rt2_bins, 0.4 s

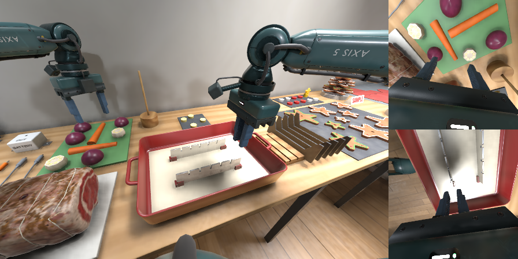R 383 -144 121, 0 2 -100, 97 26 0, 18. L 523 312 136, -8 0 -100, 87 -49 -7, 73. Base. Head -3 34. Camera 117 -5 339, 82 -5 -56, -5 -100 0

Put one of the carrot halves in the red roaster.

0 150 58 138 128 128 128 214 121 133 119 135 136 218 158 128 128 128 128 128
